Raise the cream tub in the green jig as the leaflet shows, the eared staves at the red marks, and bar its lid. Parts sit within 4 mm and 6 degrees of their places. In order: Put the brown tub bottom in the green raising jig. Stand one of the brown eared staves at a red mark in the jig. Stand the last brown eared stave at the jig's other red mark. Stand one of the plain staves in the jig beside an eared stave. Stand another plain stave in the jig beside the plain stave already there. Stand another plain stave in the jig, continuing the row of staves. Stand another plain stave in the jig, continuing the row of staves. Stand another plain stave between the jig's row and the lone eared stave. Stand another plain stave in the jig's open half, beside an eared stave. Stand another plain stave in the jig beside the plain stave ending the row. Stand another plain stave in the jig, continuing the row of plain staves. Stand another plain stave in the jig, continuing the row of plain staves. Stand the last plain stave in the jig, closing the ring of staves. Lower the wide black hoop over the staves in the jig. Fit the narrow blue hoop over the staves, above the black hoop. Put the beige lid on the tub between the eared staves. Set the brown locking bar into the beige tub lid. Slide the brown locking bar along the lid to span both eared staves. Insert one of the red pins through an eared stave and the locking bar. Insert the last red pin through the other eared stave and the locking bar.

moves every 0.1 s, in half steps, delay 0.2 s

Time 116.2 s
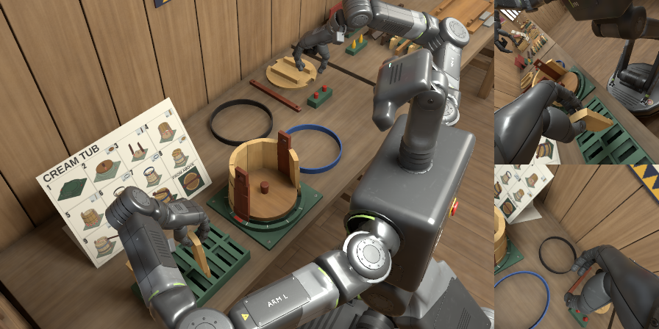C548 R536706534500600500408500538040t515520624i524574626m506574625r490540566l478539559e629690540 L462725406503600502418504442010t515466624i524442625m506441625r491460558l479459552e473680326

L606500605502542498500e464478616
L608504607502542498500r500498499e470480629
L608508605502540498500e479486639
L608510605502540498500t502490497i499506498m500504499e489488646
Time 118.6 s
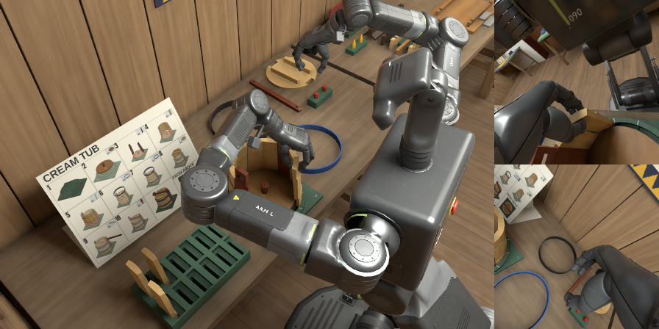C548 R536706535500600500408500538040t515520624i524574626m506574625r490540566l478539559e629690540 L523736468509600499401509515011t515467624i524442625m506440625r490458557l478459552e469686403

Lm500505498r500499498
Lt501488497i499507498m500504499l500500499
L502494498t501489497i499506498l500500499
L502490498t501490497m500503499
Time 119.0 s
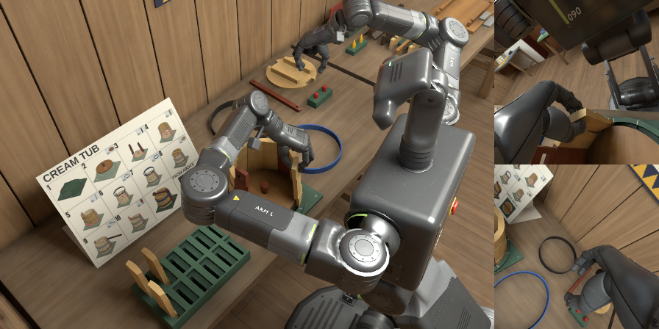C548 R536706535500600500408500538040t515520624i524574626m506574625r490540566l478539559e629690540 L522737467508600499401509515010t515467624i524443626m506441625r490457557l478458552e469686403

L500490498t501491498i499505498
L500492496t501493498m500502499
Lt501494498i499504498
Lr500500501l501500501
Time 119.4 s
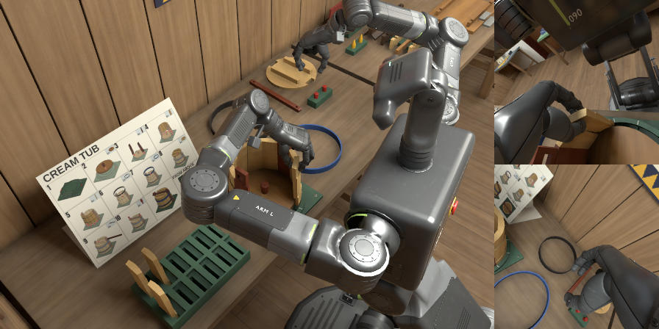C548 R536706535500600500408500538040t515520624i524574626m506574625r490540566l478539559e629690540 L523736468508600499401509515010t515467624i524443626m507441625r490457556l478458551e469686403

hold
Lt501491498i499505499m500503499
Lt501489497i499507498m499504498
L502496496t501488497m499505498r500500499l500500499
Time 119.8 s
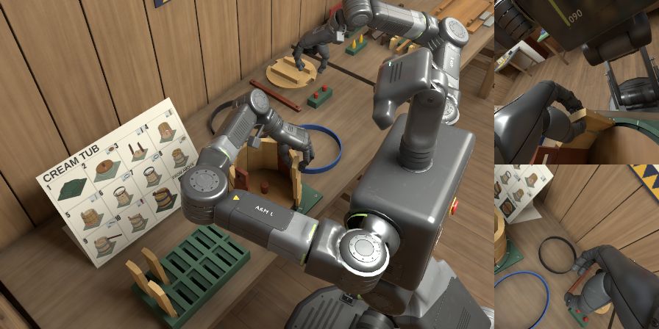C548 R536706535500600500408500538040t515520624i524574626m506574625r490540566l478539559e629690540 L523735467508600499401509515011t515467624i524442625m507441625r490457557l479458552e469685403

Lt501490497m500504498
Li498506498
Lt501492498m500503499
hold
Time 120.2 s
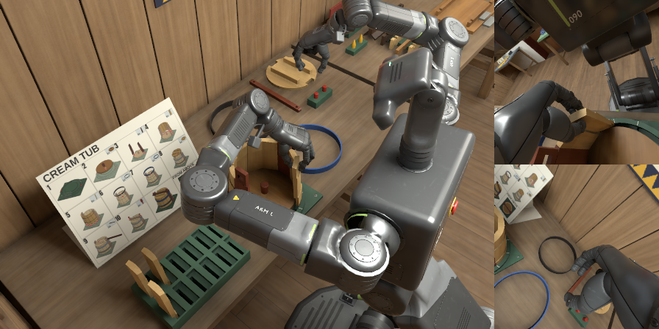C548 R536706535500600500408500538040t515520624i524574626m506574625r490540566l478539559e629690540 L523735467508600499401509515010t515466624i524442626m506441625r490457556l478458551e469685403

Li499505498
L500500498500496500500t501493498
L500500500500492502500m500502499
L500506500500492502500l500500501
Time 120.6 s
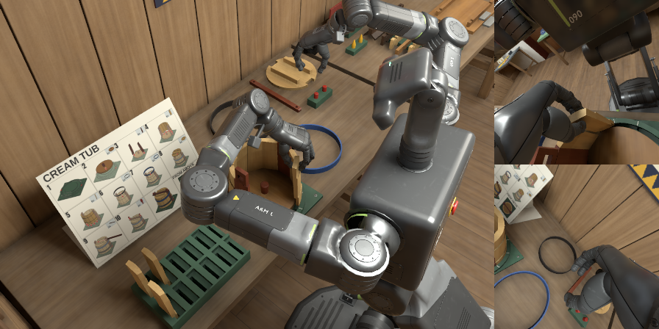C548 R536706535500600500408500538040t515520624i524574626m506574625r490540566l478539559e629690540 L523735467508600499401509515010t515467624i523442625m506441625r490457556l478458551e469685403

L500510500
L500512498
Lt501492498m500503499
Lt501491498l500500499
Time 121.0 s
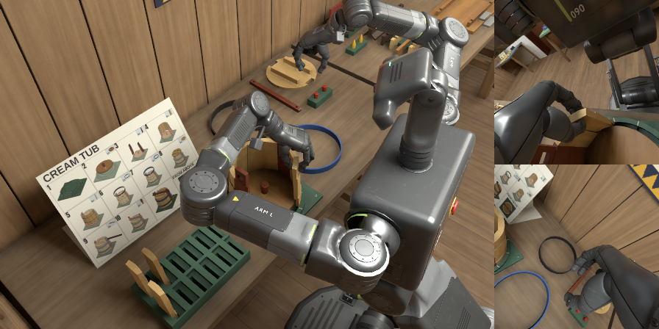C548 R536706535500600500408500538040t515520624i524574626m506574625r490540566l478539559e629690540 L523737468508600499401508510011t515467624i523442625m506440625r490457556l478458552e469686402

hold
L502498496
hold
L502500498t501494498
L502504498502502502500m499502499r500500501l501500501
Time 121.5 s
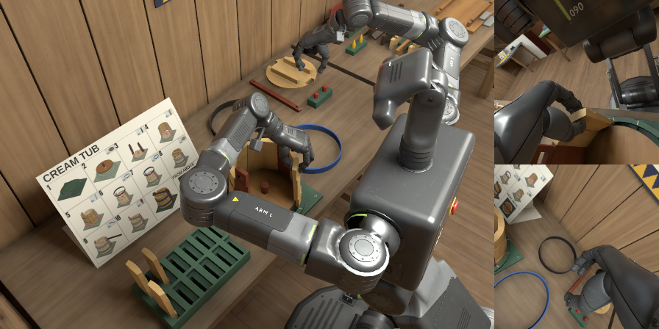C548 R536706535500600500408500538040t515520624i524574626m506574625r490540566l478539559e629690540 L523737468508600499401508511010t515466624i523442625m507440625r490457556l478458551e469686402

L502508498504504502500t501495498
L502514496t501494498
L502516496i500504499e500502500
L500512498t500498500i500501500m500501500
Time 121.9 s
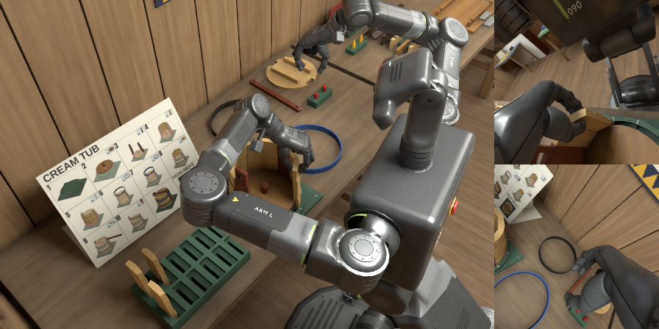C548 R536706535500600500408500538040t515520624i524574626m506574625r490540566l478539559e629690540 L523739468507600500401507512011t515467624i523442625m506441625r490457557l478458552e469687402

L500504498t500501500i500499500m500499500
Lt500501500i500499500m500498500
Lt500502500i500498500m500498500
Lt500502500i500497500m500497500
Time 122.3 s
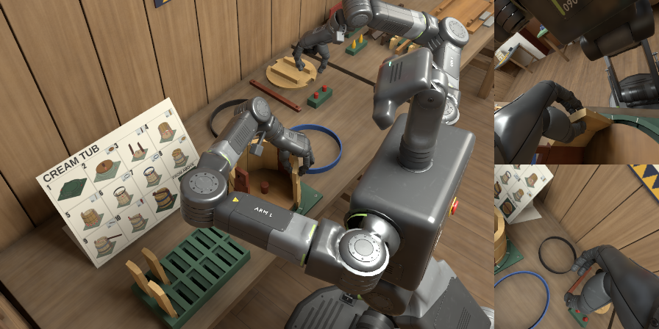C548 R536706535500600500408500538040t515520624i524574626m506574625r490540566l478539559e629690540 L523741468507600501401507512013t515468624i524441626m506440625r490457557l478458552e469687403

Lt500505500i500493500m500494500r500501501l500501501
Lt500505500i500492500m500494500r500501502l500500503
Lr500503504l500502505
Lr500501506l500501503
hold
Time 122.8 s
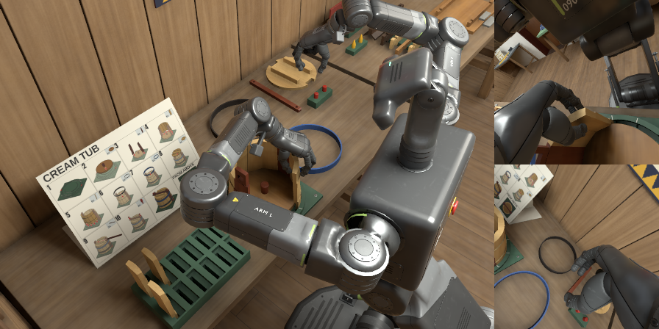C548 R536706535500600500408500538040t515520624i524574626m506574625r490540566l478539559e629690540 L523741468507600501401507512024t515473624i524434626m506434625r490458558l478459553e469687402

Lr500499503l500500502
L500494498r500500502
L500470498
L495442494502498502500l501500501
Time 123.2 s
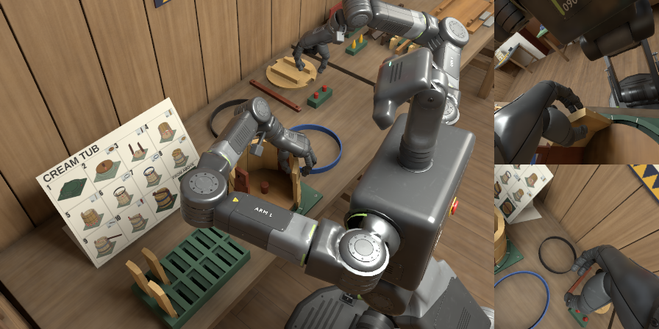C548 R536706535500600500408500538040t515520624i524574626m506574625r490540566l478539559e629690540 L523741468507600501401507512028t515474624i524432626m506432625r490459564l478460557e469687402

L478432476502492502500l501501502
L456442454500484502500r500500501l501500501e480466438
L423458431498474500500l500500501e471472398
L402470415500468500500e470482372
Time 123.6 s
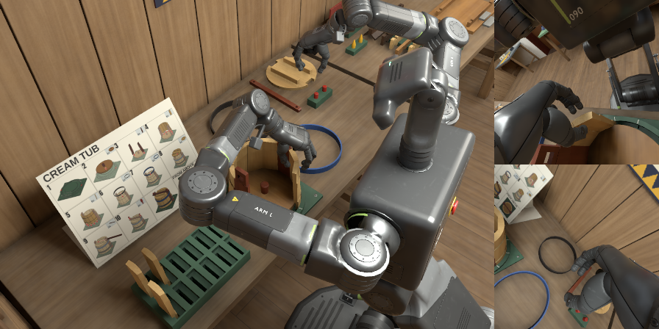C548 R536706535500600500408500538040t515520624i524574626m506574625r490540566l478539559e629690540 L521733467506600502401506511028t514475624i524432626m506432625r490460565l479461559e468684400

L389480408500464500500e475498360
Re504496498 L385484406498464500500e485502363
L385490410498464500500e498504374
L382492414498464502500e507502383
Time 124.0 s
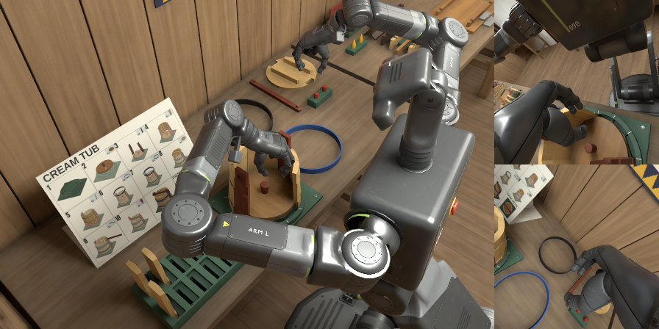C548 R536706534500600500408500538040t515520624i524574626m506574625r490540566l478539559e629690540 L504726452505600503401506491028t514475624i524432626m506432625r490460566l479461560e462680377

L382500414498464502500e512510394
L380498417498466502500e516514408
L378498417498466500500e519514418
L378502417498466500500e518508434
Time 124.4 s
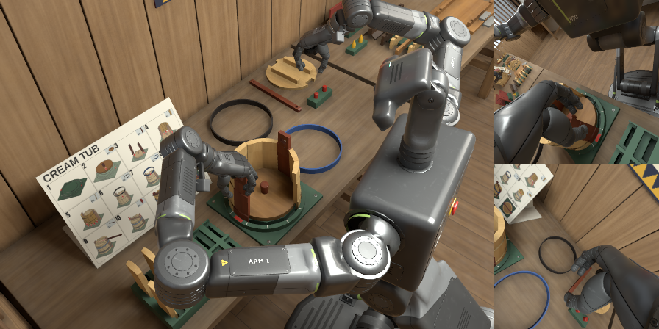C548 R537706534500600500408500538040t515520624i524574626m506574625r490540566l478539559e630689539 L481725435504600503406505467028t514475624i524432626m506432625r490460566l479461560e463681353

L378504415498464500500
L378502417498464502500
L378506417498464502500
L382512420498466502500e508506479
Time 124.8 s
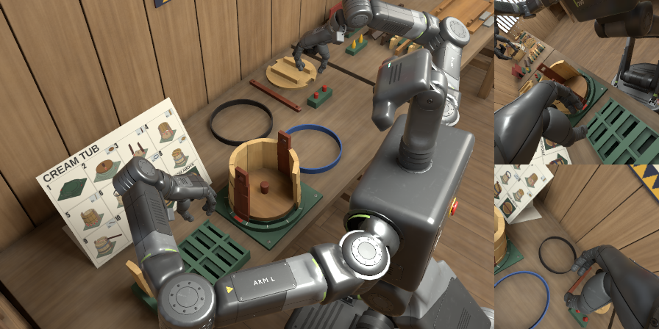C548 R536706534500600500408500538040t515520624i524574626m506574625r490540566l478539559e630689539 L458726420504600503416505446028t514475624i524432626m506432625r490460566l479461560e466684340

L406526436498472502500
L434536454498480502500
L466530475
L485512491
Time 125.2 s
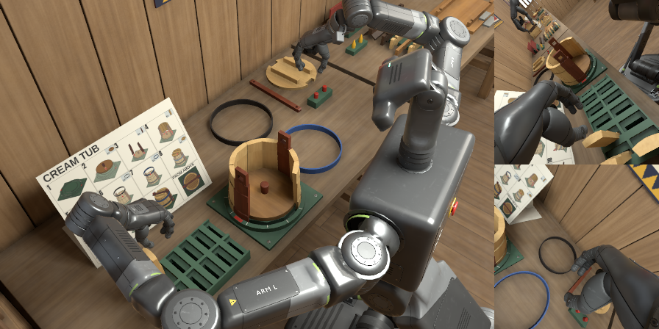C548 R536706534500600500408500538040t515520624i524574626m506574625r490540566l478539559e630689539 L436728405503600504430505429028t514475624i524432626m506432625r490460566l479461560e468686335

hold
hold
hold
hold
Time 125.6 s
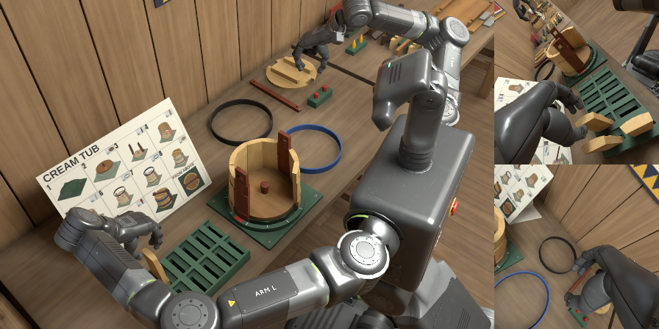C548 R536706534500600500408500538040t515520624i524574626m506574625r490540566l478539559e630689539 L431732402502600503433504426028t514475624i524432626m506432625r490460566l479461560e468687335

L502498500
L502498502
hold
L502498502
hold
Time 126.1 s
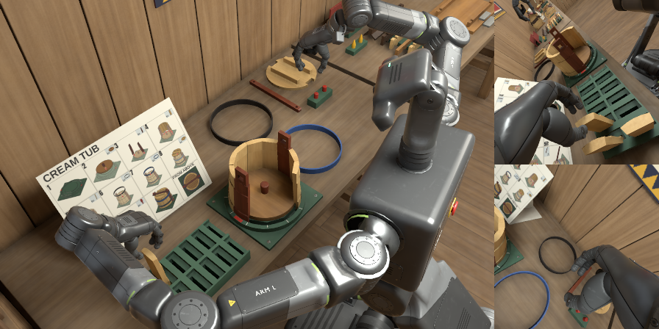C548 R536706534500600500408500538040t515520624i524574626m506574625r490540566l478539559e630689539 L431732402502600503433503426028t514475624i524432626m506432625r490460566l479461560e468687335

L502498500
hold
L502508500
L500524502
L500538502498500498500
L500542500
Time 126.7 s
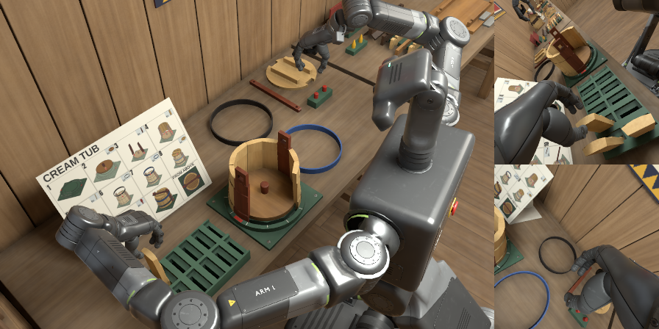C548 R536706534500600500408500538040t515520624i524574626m506574625r490540566l478539559e630689539 L431733402502600503433503426028t514475624i524432626m506432625r490460566l479461560e468687335

L500532500t501495500i500506500m500505500
L502518500
L502504500t500495500i500506500m500505500
Lt500496500i500506500m500505500
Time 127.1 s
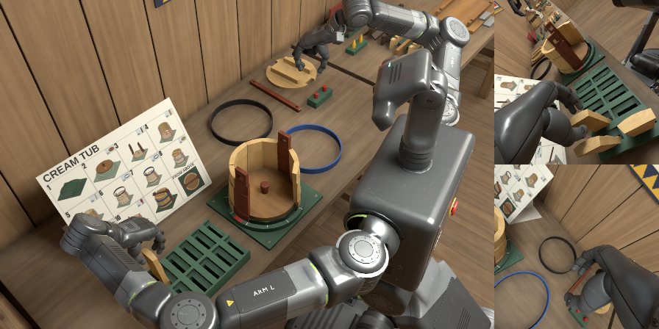C548 R536706534500600500408500538040t515520624i524574626m506574625r490540566l478539559e630689539 L431740402503600502433503426026t515473624i524433626m506433625r490460566l479461560e467690336

Lt500496500m501505500
Lt500500499i500502500m500501500
Lt501492497i499505498m500503498r500500498l500500499
Lt501484495i499508497m499506497r500500497l500500497
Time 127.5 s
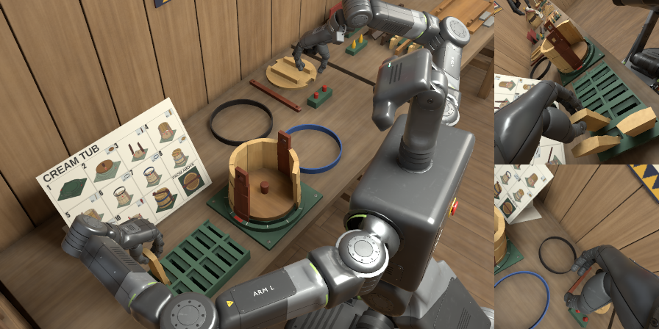C548 R536706534500600500408500538040t515520624i524574626m506574625r490540566l478539559e630689539 L431741403503600502433503426013t515468625i524441626m506440626r490460566l479461560e467690336

L500484498t502481494i498509496m500508496l501500497
L502462498t502481493i498510496m500508496r500500497e500484500
L504444502t502482494m500509496r500500497l501499498e502474500
L511440505500504500500t502483495m499508497l500500498
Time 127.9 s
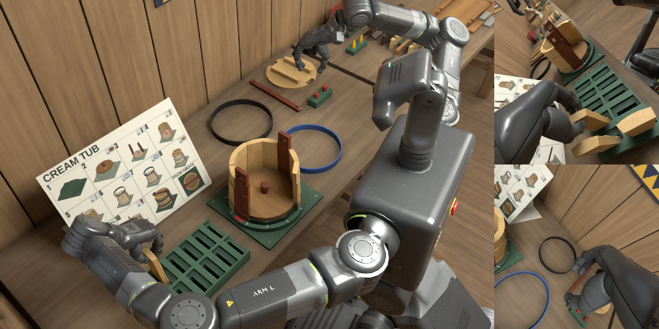C548 R536706534500600500408500538040t515520624i524574626m506574625r490540566l478539559e630689539 L431740402503600502433503426010t515466624i524442625m506441625r491460564l479461557e467690336

L526444516500514500500i499509497r499500497l500500498
L553454531500528500500t502485495l500500498
L581464551500542500500t501487495i499508497m500507497r500499497l500499498
L604472565502554498500t501488496m500506497r500499497l500499498e489488533
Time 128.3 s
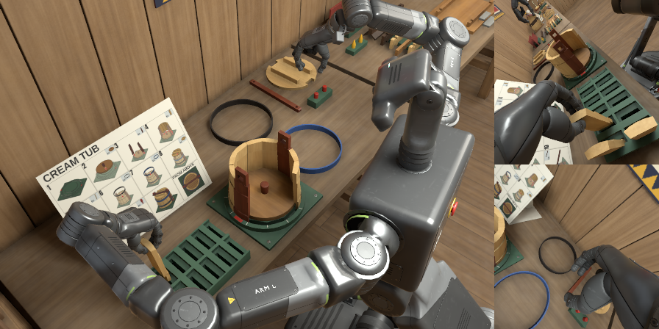C548 R536706534500600500408500538040t515520624i524574626m506574625r490540566l478539559e630689540 L433730404503600502431503428009t515466624i524442625m506441625r490460561l479460555e468686336

L619478573502562498500t501490497i498507498m500505498l500499498e484484550
L626484577502564498500i498506498r500499498e482482564
L625488575500564498500l500499499e481488576
L623496575500564496500i499506498r500498499e482492588
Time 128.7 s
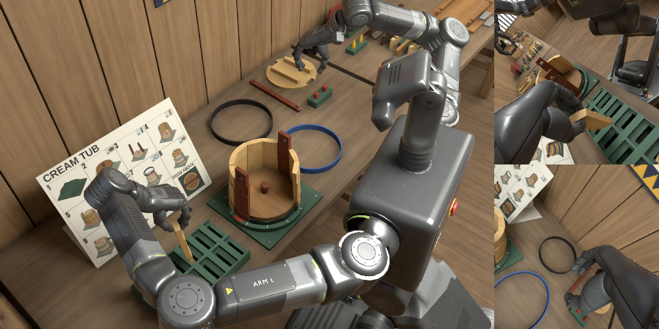C548 R536706534500600500408500538040t515520624i524574626m506574625r490540566l478539559e630689540 L451725415504600502411504454010t515466624i524442625m506441625r490459557l478459552e466683342

L623502575500564496500e485494598
L621504575502564498500e490494611
L623508573500564498500e497496623
L623512573500564498500e506500632
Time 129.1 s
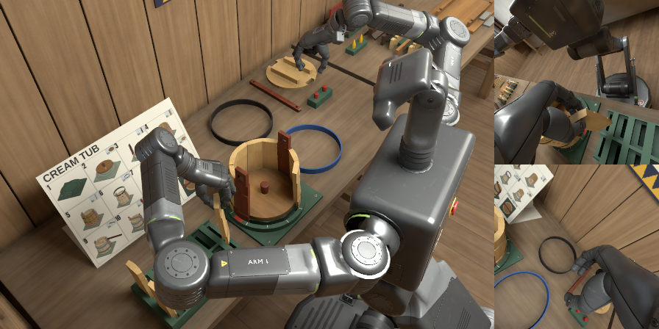C548 R536706534500600500408500538040t515520624i524574626m506574625r490540566l478539559e630689539 L475724430505600499400505495010t515466624i524442625m506441625r490457556l478458551e462681358

L623518573500564496500e517506639
L621520573500564496500e531506646
L608518564500556498500e540506633
L591518552502546500500t501490497e542508611
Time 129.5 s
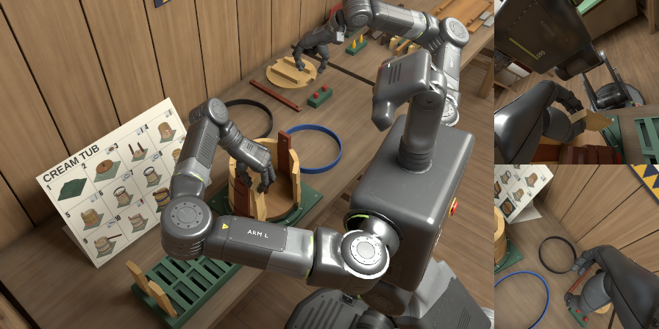C548 R536706535500600500408500538040t515520624i524574626m506574625r490540566l478539559e629690540 L498726444506600497408506538010t515466624i524442625m506441625r490457556l478458551e463681383

L561514533502530498500e533508575
L529504513e517504537
L506500501500504500500
hold
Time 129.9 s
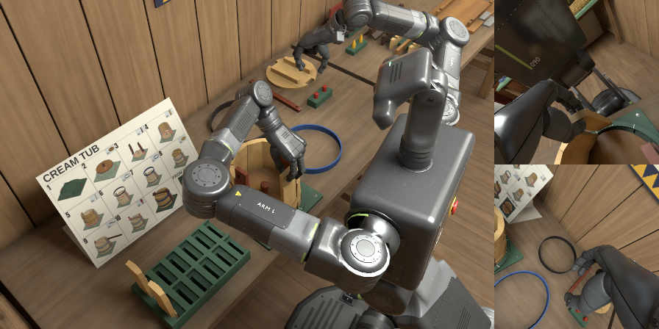C548 R537706535500600500408500538040t515520624i524574626m506574625r490540566l478539559e629689540 L517730455505600495425507565010t515466624i524442625m506441625r490457556l478458551e471682405

hold
hold
hold
L500502502504496502500
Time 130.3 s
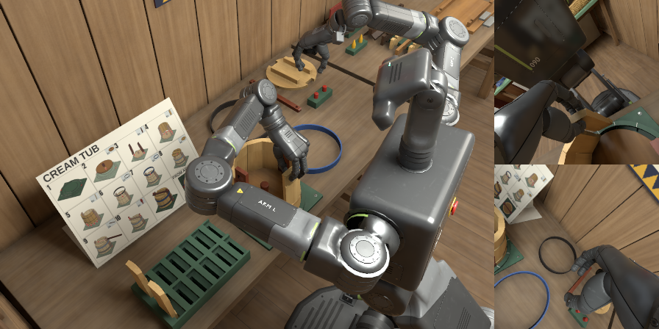C548 R536706534500600500407500538040t515520624i524574626m506574625r490540566l478539559e629689540 L517730456505600494426508567010t515466624i524442625m506441625r490457556l478458551e471683407

L500510504508492503500
L500518504
L500524502
L500524500
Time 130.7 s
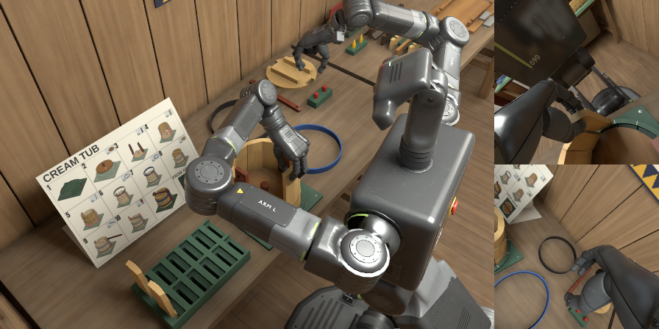C548 R536706535500600500408500538040t515520624i524574626m506574625r490540566l478539559e629689540 L517731457504600497424505565010t515466624i524442625m506441625r490457556l478458551e471683406

L500522498
hold
hold
hold
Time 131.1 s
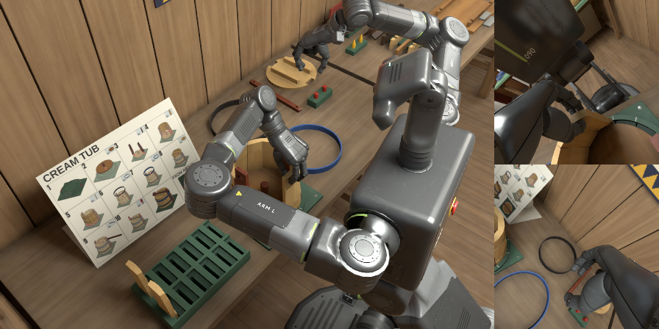C548 R536706535500600500408500538040t515520624i524574626m506574625r490540566l478539559e629689540 L517736457504600498423504564010t515466624i524442625m506441625r490457556l478458551e471685406

hold
hold
L500498496
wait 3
L500512498500500502500
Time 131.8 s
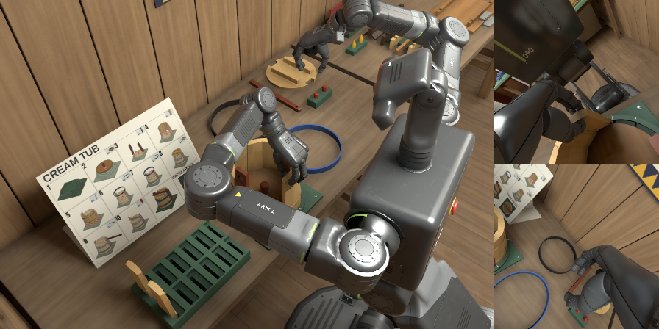C548 R536706535500600500408500538040t515520624i524574626m506574625r490540566l478539559e629689540 L517737457504600498423504564010t515466624i524442625m506441625r490457556l478458551e471686406

L502524498t501493498i499504499m500504498e503506506
L502522498t500498499i500501499m500501499
Lt500501500i500499500m500499500
Lt500501500
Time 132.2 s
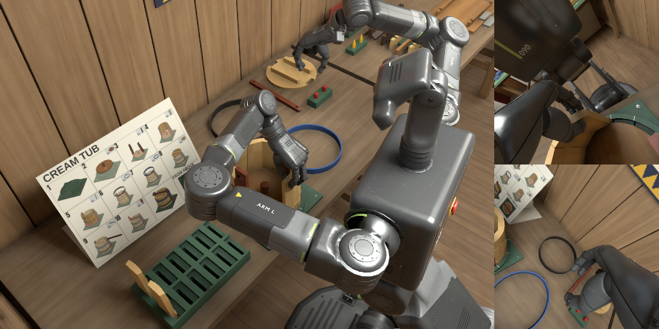C548 R536706535500600500408500538040t515520624i524574626m506574625r490540566l478539559e629689540 L517740457503600498423504564011t515466624i524441626m506441625r490457556l478458551e471687406

Lt500501500i500498500m500498500
Lt500502500i500497500m500497500
Lt500506500i500493500m500494500r500501501l500501501
Li500493500m500493500r500501502l500500503
Lr500502506l501502505
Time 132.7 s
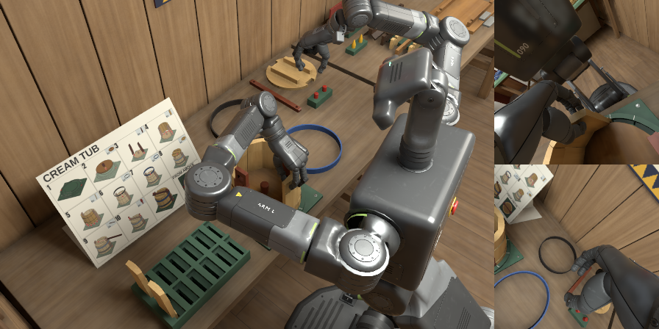C548 R536706535500600500408500538040t515520624i524574626m506574625r490540566l478539559e630689540 L517740457503600498423504564017t515469624i524438625m506438625r490457556l478458551e471687406

Lr500501504l500501503
L500494498l501502504
L500470496r500502503
L495444492500498500500r500502503l501501503
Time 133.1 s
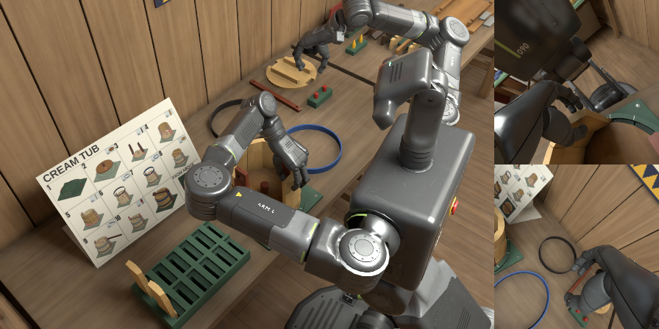C548 R536706535500600500408500538040t515520624i524574626m506574625r490540566l478539559e630689540 L517740457503600498423504564027t515474624i524432625m506431625r490459561l478460556e471687406

L478436474500486500500t500501500r500501503e487466463
L453448450500474500500e471470424
L425464423500458500500r500499501e459478381
L407478406500450500500r500499501e458496351
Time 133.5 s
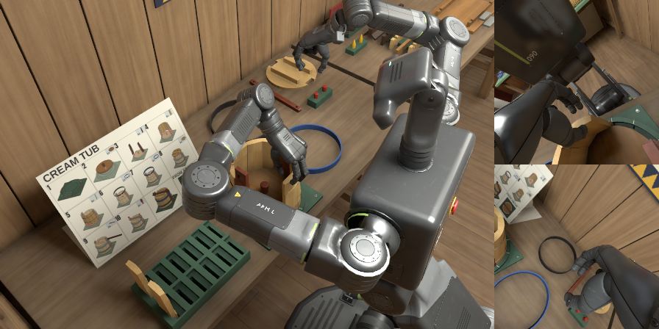C548 R537706535500600500408500538040t515520624i524574626m506574625r490540566l478539559e630689540 L515731455503600498420503560028t515475624i524432625m506431625r490461564l479461559e470683404

L398486397500442500500e469500338
L398492397500442500500e485504337
L398492397500442500500e500508341
L400496399500444500500e513512352
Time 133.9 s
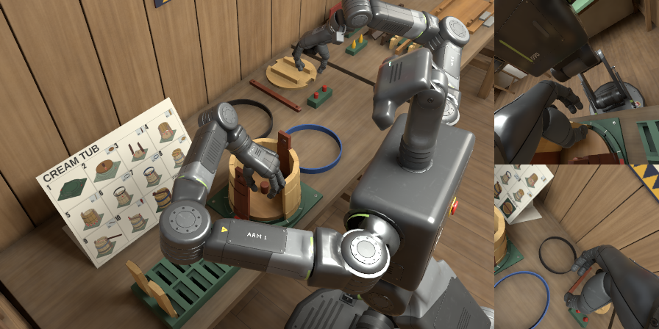C548 R536706534500600500407500538040t515520624i524574626m506574625r490540566l478539559e630689540 L497727437503600500405503530028t515475624i524432625m506431625r491460565l479461559e462681378

L398496399500442500500e523516361
L398496399500444500500e533510375
L396498397498442500500
L398498397498444500500
